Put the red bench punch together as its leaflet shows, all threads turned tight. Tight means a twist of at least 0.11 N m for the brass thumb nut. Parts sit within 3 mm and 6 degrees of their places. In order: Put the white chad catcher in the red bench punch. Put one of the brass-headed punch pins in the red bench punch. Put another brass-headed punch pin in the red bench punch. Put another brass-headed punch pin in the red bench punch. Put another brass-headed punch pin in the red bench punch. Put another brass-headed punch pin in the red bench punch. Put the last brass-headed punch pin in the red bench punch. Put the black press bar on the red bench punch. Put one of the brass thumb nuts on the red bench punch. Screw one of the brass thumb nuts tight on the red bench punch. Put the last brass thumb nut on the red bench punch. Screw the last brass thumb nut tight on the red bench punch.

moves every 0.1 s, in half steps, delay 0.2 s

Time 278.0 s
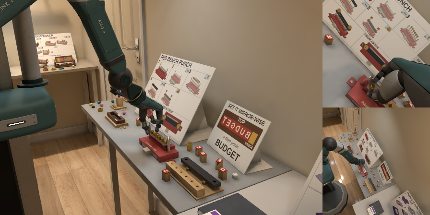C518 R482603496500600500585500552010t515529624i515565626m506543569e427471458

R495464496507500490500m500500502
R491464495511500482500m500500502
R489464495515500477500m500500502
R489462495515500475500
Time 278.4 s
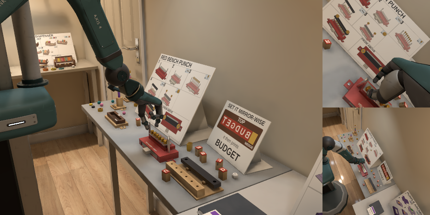C518 R482598496505600503585494552010t515529624i515565626m506543572e424468456

R490464493515500475500
R491468493513500477500
R493476496511500482500
R494484498508500488500
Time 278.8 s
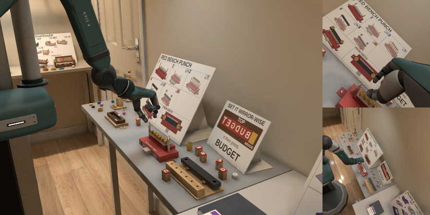C518 R481590495522596514583474550010t515529624i515565626m506543574e421464454

hold
hold
hold
hold
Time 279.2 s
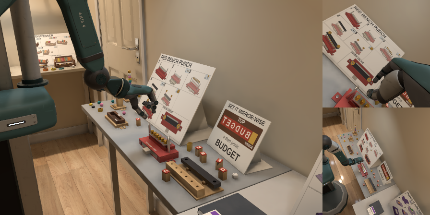C518 R480587495529594518580465549010t515529624i515565626m506543574e420463454

hold
Rt500499500i500502500m500500501
Rt500490502i500512502m499501509
Rt500476502i501524502m498513534
Rt500465500i504534499m497544548
Rt500468497i504528497m498558540
Ri505518497m500544519
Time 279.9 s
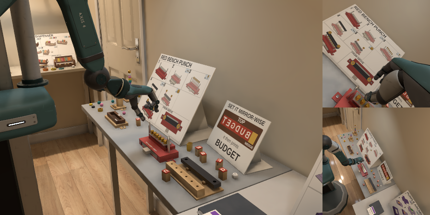C518 R480587495529594518580466549035t515515626i516582628m505547596e420463454

Rm501524502
Rt500496499m500512499
hold
hold
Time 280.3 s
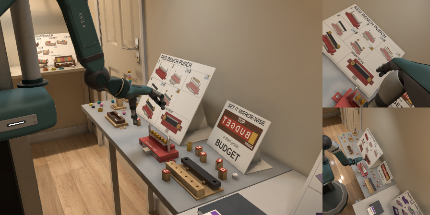C518 R480587495529594518580466549096t515489623i521604625m504600625e420463454

Rm500501500
R502500499t500512501i500493500m500492500
R512498493501502498500i500488500m500487500
R524498488501504496500t500514501i500488500m500487500
R538498482504508495500t500512500i500489500m500487500
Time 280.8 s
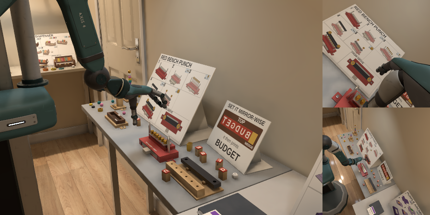C518 R480587495529594518580466549096t515490623i521603625m504605625e421464454

R545498479504508495500t500513500i500487500m500488500
R541498480501508496500t500512500i500487500m500488500
R529498485501506496500t500512500i500488500m500488500
R515498492t500511500i500488500m500488500
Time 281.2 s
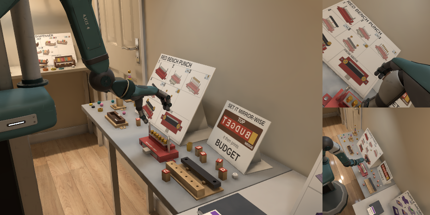C518 R487587492533593518581463544065t515507624i521586625m504588625e423465452

R505500495t500510500i500495500m500489500
Rt500503500i500495500m500495500
Rt500502500m500496500
Rt500499500i500499500m501500500
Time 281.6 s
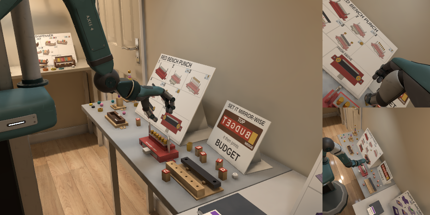C518 R491586490535592518582461542037t515520624i521572625m504573625e425466451

Rt500504499i500497499m500498499 B501500500
Rt500501500i500499500m500499500 B508500500
Rt500505500i500496500m500498500 B521500500
Rt500501500i500501500m500501500 B536500500
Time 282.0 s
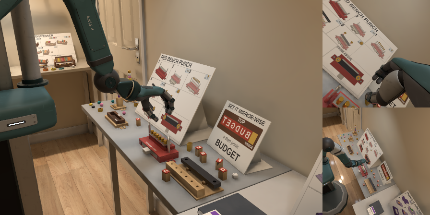C518 R491586489535592518582461542033t515522624i521570625m504570625e425466451

Rt500506499i500497499m500498500 B548500500
Rt500499500i500502500m500501500 B557500500
B563500500
Ri500502501 B565500500
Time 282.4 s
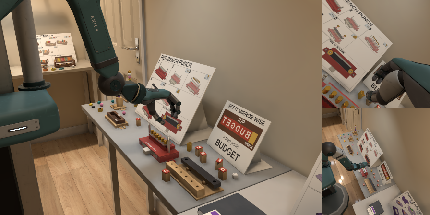C518 R498586478535592518582461542028t515526624i521568625m504569625e431466440

B563500499
B557500499
B548500500
B535500500
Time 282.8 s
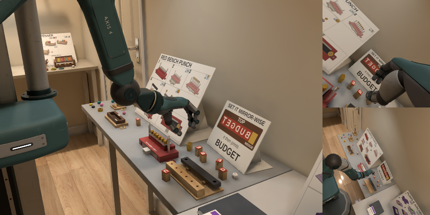C518 R510586455535592518582461542030t515524624i521570625m504570625e443466417

B521500500
hold
hold
hold
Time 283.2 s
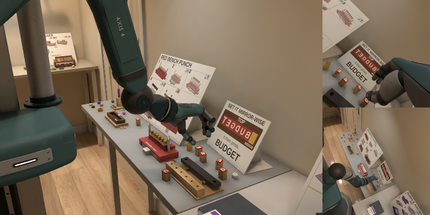C518 R517586441535592518582461542030t515524624i521570626m504570625e451466403

hold
hold
hold
hold
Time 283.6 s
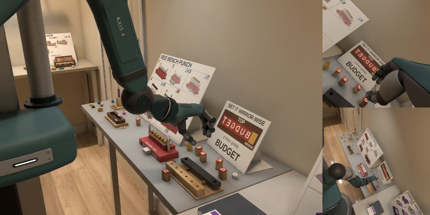C518 R517586441535592518582461542030t515524624i521570626m504570625e451466403

R500506500496500505500
R501514498495500511500
R502524499491500516500
R502534499488500522500
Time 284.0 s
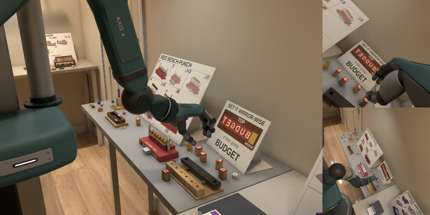C518 R517587441534593517582462542030t515524624i521570626m504570625e451466403

R504540499486500527500
R504542499486500529500
R504540499486500529500
R502538499487500525500
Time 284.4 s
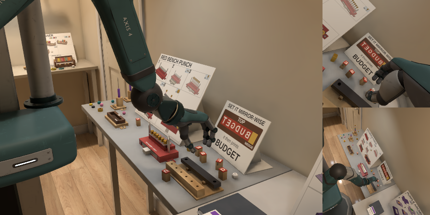C518 R517594441520598510587478545030t515524624i521570626m504570625e452468404

R502534501491500518500
R502530501495500511500
R500518500
hold
